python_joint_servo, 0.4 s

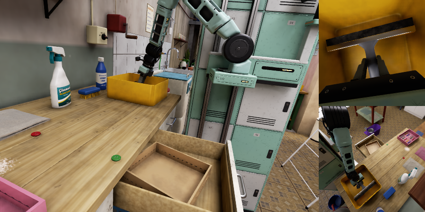R joints 95 43 -21 118 89 17 -94, 50 -598 960, -5 -33 -94, -99 15 0, 28. Torso joints 794. Camera 1065 -313 1183, -94 -14 -32, -18 98 10
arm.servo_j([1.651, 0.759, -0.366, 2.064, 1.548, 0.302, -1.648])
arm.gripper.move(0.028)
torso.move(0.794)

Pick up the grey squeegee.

arm.servo_j([1.383, 0.599, -0.659, 2.053, 1.042, 0.475, -1.089])
arm.gripper.move(0.000)
